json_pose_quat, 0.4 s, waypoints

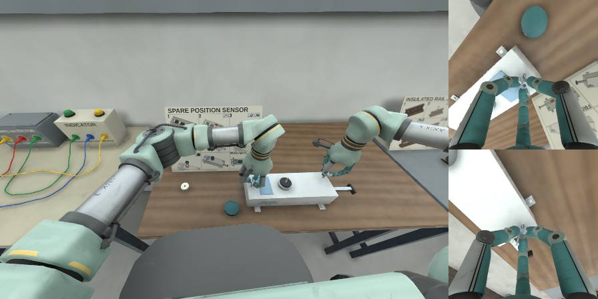R 413 -454 107, 0 0 -100, 40 -92 0, 11, tips 0 -15 146, 10 5 145, -12 6 145. L 404 -151 108, 0 0 -100, 24 97 0, 12, tips 0 15 146, 12 -6 145, -12 -6 145. Base. Head -6 46. Camera 106 -12 598, 69 -7 -72, -10 -100 0
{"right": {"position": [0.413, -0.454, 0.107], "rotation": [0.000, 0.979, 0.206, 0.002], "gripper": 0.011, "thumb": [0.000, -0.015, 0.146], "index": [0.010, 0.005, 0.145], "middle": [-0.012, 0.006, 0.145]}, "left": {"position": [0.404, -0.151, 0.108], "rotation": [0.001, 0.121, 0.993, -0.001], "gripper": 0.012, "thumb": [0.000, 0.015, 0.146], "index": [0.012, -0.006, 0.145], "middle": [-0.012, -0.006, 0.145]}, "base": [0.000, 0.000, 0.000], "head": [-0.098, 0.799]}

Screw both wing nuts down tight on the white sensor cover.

{"right": {"gripper": 0.000, "thumb": [0.000, -0.006, 0.142], "index": [0.007, 0.000, 0.143], "middle": [-0.007, -0.001, 0.141]}, "left": {"position": [0.402, -0.150, 0.102], "gripper": 0.000, "thumb": [0.000, 0.006, 0.142], "index": [0.009, 0.000, 0.143], "middle": [-0.009, 0.000, 0.143]}}
